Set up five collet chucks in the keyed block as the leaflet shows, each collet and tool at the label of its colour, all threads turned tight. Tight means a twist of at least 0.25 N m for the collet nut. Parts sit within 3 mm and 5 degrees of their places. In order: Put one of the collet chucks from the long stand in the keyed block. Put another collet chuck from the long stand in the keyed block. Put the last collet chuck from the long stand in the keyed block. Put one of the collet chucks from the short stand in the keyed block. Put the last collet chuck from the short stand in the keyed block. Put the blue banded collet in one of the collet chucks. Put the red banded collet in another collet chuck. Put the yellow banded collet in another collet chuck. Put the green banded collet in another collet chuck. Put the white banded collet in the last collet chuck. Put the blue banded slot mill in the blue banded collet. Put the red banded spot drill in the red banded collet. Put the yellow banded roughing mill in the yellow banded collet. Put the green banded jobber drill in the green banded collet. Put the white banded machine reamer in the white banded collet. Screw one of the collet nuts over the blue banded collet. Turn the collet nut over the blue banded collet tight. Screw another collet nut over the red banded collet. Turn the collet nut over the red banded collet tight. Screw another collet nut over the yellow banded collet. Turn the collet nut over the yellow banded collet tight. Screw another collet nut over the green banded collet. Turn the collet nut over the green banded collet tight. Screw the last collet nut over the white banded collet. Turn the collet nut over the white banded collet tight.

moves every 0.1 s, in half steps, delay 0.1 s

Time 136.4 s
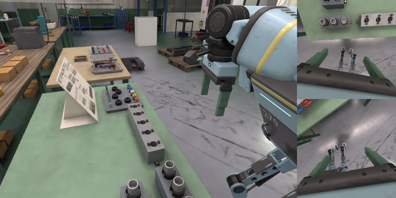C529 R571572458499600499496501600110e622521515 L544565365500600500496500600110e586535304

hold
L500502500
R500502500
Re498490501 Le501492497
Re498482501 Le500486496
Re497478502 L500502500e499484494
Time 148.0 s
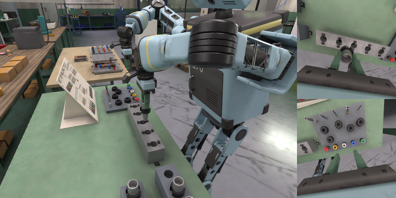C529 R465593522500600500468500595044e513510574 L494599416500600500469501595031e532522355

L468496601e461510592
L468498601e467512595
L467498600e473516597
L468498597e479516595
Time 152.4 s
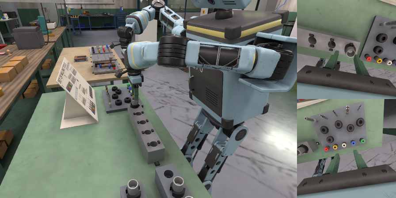C529 R465593522500600499468501595044e513510574 L480610456500600500469500595049e518535392

L532500403
L532502403500500500500e528478408
L532500403
L534500402
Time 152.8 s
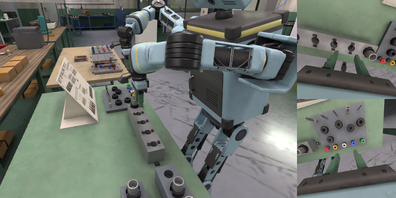C529 R465593522500600499468501595044e513510575 L487609435499600500469500595049e523530371

L533500400
L531502401
L532502403e553490423
L532500403e559490427
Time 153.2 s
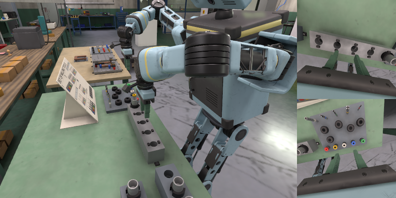C529 R465593522500600499468501595044e514510575 L494609416499600500469500595049e533528351

L532500403e563496429
L532500403e568498433
L532502403e573504435
L532500403e577504442
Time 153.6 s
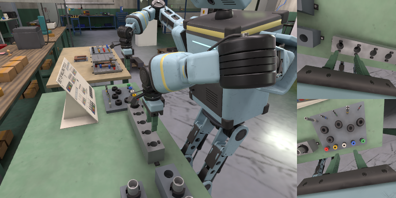C529 R465593522500600499468501595044e513510575 L502609391500600500469500595049e547527335

L532502403e577506449
L531502401e579508452
L532502403e581514456
L532500403e580516463
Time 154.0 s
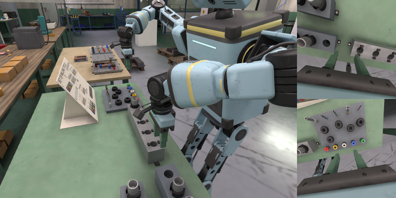C529 R465593522500600499468501595044e513510574 L509610370500600500469500595049e565528323

L531498401e581510472
L531504406e577516477
L528504412e571528480
L524512429e549532485
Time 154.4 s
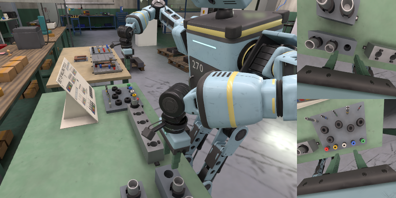C529 R465593522500600499468501595044e514509574 L515609351500600501469499595049e583532316

L514512453
L508508474
hold
L499502498
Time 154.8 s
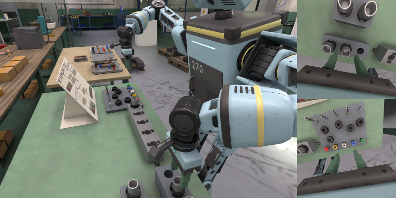C529 R465593522500600500468500595044e514510575 L520612337500600501469499595049e591537313

hold
hold
L501510502498500501500
L501528502
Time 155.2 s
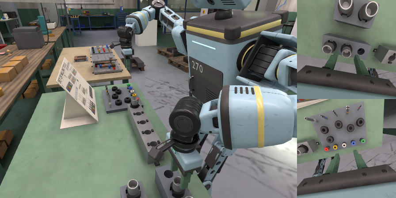C529 R465593522500600500468500595044e514510575 L520612336500600501469500595049e591537313

L501538502
L500538500500498500500
L499526498
L500512500
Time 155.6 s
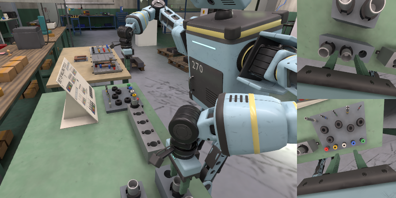C529 R465593522500600500468500595044e514510575 L520619337500600500469500595049e589539313

hold
L500500500500500500460
L500500500500500500460
L500500500500500500460
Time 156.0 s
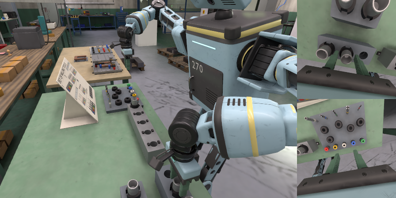C529 R465593522500600500468500595044e514510575 L520621337500600500468500595043e589539313

L500500500500500500469
hold
L500490500
L500474500
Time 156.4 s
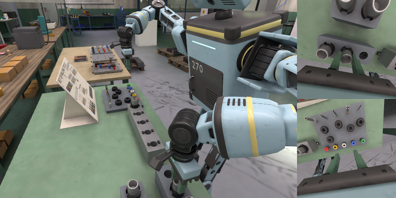C529 R465593522500600500468500595044e514510575 L520621337500600500468500595031e589539313

L500448500
L500424500498500501500
L495416515e502472503
L488424535e483466507
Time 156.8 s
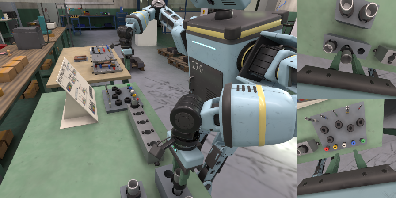C529 R465593522500600500468500595044e514510575 L520611336500600499468501595031e592537313

L479446560
L472474583
L468492597
L467496600e419476528
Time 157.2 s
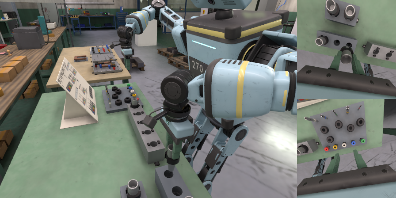C529 R465593522500600500468500595044e513510574 L515599352500600499468501595031e584531315

L467498600e418476534
L467498600e416480539
L467498600e417486543
L467494600e419486551
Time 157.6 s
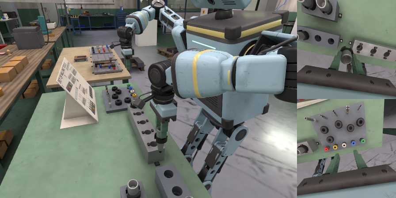C529 R465593522500600500468500595044e513510574 L508600374500600498468501595031e566526323

L467496600e422488557
L467496600e425492562
L469498599e428494567
L469496599e433494571
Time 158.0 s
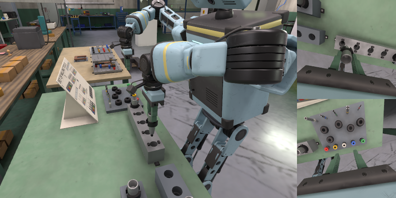C529 R465593522500600500468500595044e513510574 L500599396500600498468502595031e547524335

L466498598e437498575
L466496598e442502580
L467496600503500501500e448502583
L469498599e452506585
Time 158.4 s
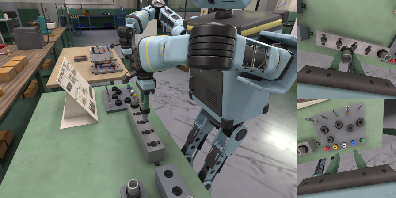C529 R465593522500600500468500595044e514510574 L493599418500600498468501595031e533524353

L469496594e459508586
L471500590e466512584
L476504571e474512571
L485512546e483514547
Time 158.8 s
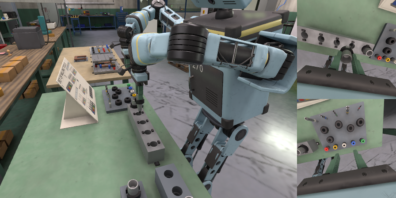C529 R465593522500600500468500595044e514509574 L486600439500600499468501595031e524526372

L491510521500500500500e491510524
L497502506e498502508
hold
hold
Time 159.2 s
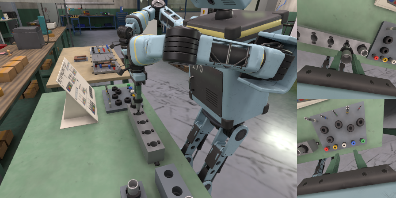C529 R465593522500600500468500595044e513510574 L485602443500600499468501595031e521528378

L500500500
L500510500
L502524499
L502542499500502500500
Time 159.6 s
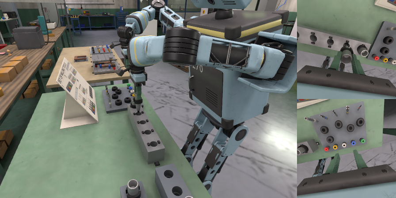C529 R465593522500600500468500595044e513510574 L484603443500600499468501595031e521529378

L502552499
L500552500
L500544500
L500530500
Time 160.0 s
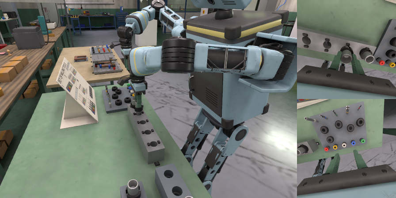C529 R465593522500600500468500595044e513510574 L485615443500600499469501595031e520535379

L502520499502500499500
L500514500
L500514500
hold
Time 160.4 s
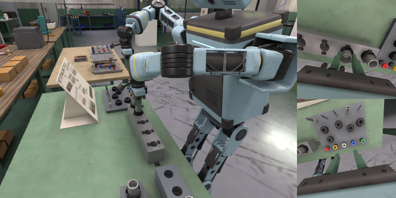C529 R465593522500600500468500595044e514510574 L484620443500600500469500595031e520539379

hold
hold
hold
L500498500500500500500
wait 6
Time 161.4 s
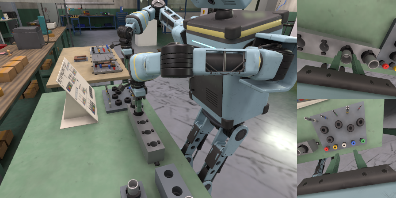C529 R465593522500600500468500595044e513510574 L485621443500600499469501595031e519539380

hold
L500500500500500500515
hold
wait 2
L500496500
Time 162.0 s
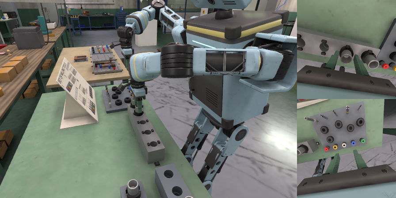C529 R465593522500600500468500595044e513510574 L485621443500600499469501595046e519539380

L500484500
L501468495500500500503
L507450480
L513444458
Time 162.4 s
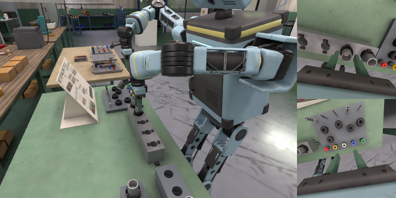C529 R465593522500600500468500595044e513510574 L485617443500600499469501595049e520537379

L524464429
L530486409
L533498398e542484409
L533500398500500500500e549484412
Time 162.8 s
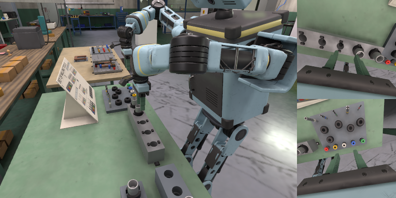C529 R465593522500600499468501595044e513510575 L489609431500600499469501595049e525531364

L533500398e554490413
L533500398e560494417
L535502397e565498421
L533500398e571498427
